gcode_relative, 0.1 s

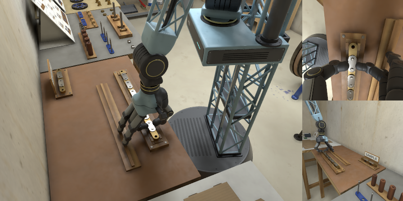R 376 388 32, 1 0 -100, 95 31 1, 15, tips 0 -21 155, 30 102 173, 0 17 157, -30 102 172. Camera 404 949 672, -4 -74 -67, -100 6 -1

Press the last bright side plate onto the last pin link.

G91 G1 X0.2 Y0.0 Z4.9 A0.0 B0.0 C0.0 S0.0
